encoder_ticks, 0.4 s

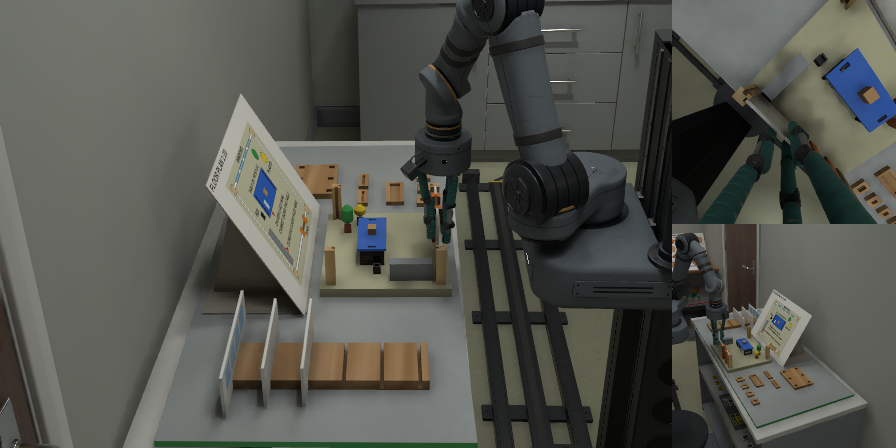R joints -57 114 17 131 -9 38 22, 296 -92 93, 0 0 -100, 100 3 0, 22. Torso joints 703. Base. Camera 342 1436 958, 9 -87 -48, -100 -8 -4
1395,3340,2236,3537,1941,2478,2302,22,703,0,0,2048

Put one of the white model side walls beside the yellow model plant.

1403,3307,2156,3513,1907,2597,2295,28,703,0,0,2048
